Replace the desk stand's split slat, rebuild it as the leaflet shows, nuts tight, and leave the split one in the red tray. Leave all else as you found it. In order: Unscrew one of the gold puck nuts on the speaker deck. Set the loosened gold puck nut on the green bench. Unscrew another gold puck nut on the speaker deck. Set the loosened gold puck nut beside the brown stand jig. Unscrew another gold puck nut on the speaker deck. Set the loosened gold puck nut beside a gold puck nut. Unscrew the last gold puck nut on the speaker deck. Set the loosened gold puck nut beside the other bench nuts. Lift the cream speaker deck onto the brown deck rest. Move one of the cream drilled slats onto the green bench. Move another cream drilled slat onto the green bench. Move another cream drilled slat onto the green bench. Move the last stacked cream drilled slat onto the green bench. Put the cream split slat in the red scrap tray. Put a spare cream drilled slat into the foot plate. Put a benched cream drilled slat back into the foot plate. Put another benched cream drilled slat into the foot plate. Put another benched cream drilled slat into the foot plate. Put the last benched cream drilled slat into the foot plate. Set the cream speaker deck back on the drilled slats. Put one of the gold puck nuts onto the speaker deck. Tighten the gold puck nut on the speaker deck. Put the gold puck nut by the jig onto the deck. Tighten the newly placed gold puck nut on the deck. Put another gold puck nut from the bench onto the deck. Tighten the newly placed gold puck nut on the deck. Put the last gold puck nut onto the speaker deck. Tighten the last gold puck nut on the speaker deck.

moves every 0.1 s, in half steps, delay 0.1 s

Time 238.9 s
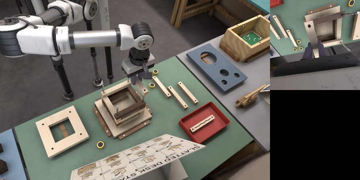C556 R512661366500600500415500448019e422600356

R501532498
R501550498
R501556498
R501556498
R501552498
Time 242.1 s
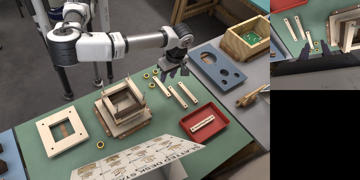C556 R548668377499600500415499448038e459601351

R605556531
R602562529
R596570528
R583578525
R567582520
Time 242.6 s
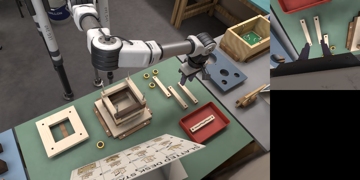C556 R573683384499600500415499448038e486609355

R542572512
R520554505
R506530501
R503510499501498498500
R501502498
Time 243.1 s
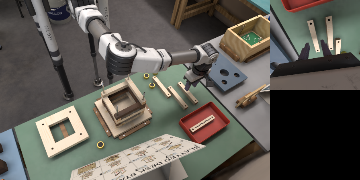C556 R580696387500600500415500448038e497618359

hold
hold
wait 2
R499516502
R499534502
R501550503
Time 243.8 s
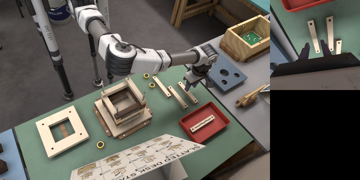C556 R580698387500600500415500447038e496619359

R502552501
R500548500
R498540499
R500524500
hold
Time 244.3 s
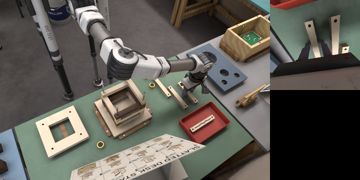C556 R580710387500600500415500447038e498625359

hold
R500500500500500500462
hold
R500500500
hold
hold
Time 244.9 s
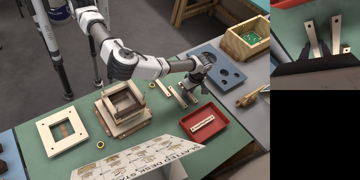C556 R580710387500600500415500447030e498626359

hold
hold
hold
R500482500
R500460500
R500428500
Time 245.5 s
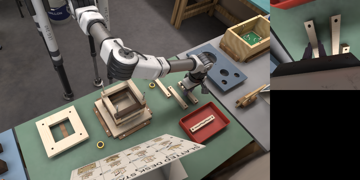C556 R580708387500600500415500447019e498625359

R497406498
R490390494
R481384493
R466386486e458444488
R450394482e444448485
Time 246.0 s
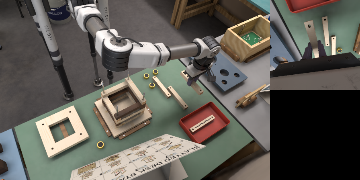C556 R578683386500600500415500447019e493613358

R432408473e427450481
R419420467e415454481
R405436463e402464480
R397450461e394474482
R392464458
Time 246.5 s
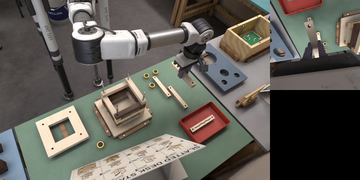C556 R559663379501600500415500447019e474601353

R388476457
R387480455
R386482456499500502500
R388482457
R388482457
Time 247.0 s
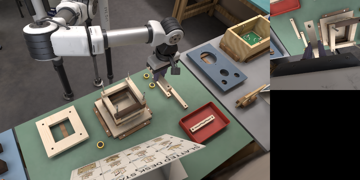C556 R528656367500600500415500447019e439597353

R389482456
R387482455e383516534
R387486455
R388490457
R396498460
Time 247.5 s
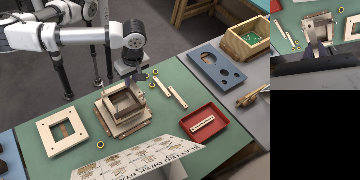C556 R503652357500600500415500447019e415599360

R409508465
R437520476
R468528487
R491522495
R498510499
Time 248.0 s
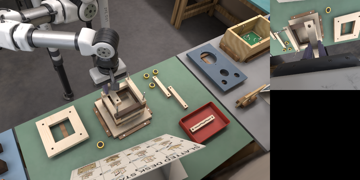C556 R486656351500600500415500447019e398604369

hold
hold
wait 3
R500508500
R501518498
R501522498
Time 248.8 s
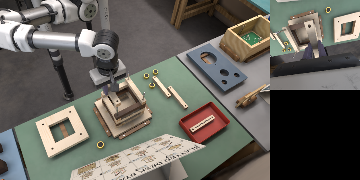C556 R486657351500600500415500447019e398605369

R500518500
R500510500
R500504500
hold
hold
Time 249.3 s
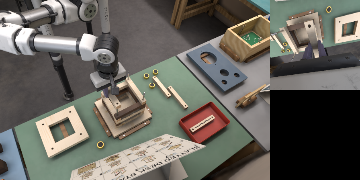C556 R486660351499600500415500447019e398607368

R501514498
R501532498499502497500
R501550498
R501556498
R502558501500500500500
R502552501
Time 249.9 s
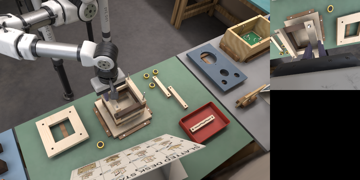C556 R486669350500600500415500448019e397611368

R502540501
R501526498500500500519
R501514498
hold
hold
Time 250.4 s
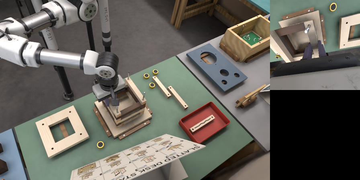C556 R486678351500600500415500447019e397615367

R500500500
hold
hold
hold
R500484500
